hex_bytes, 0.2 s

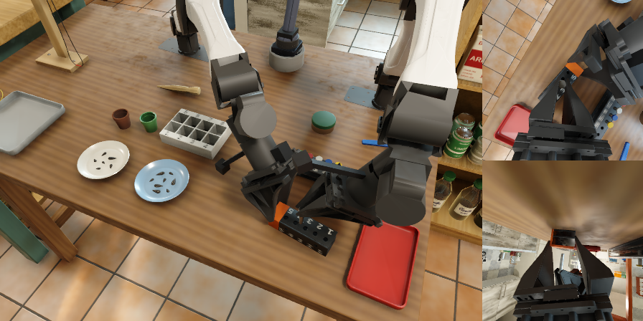R 39 572 374, 47 68 -56, 56 27 79, 43. L 82 512 336, -52 85 4, 7 0 100, 13. Camera 598, -3 75 66, 100 4 0

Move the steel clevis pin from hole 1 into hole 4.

8008008008008008007E582F820841800800800E55
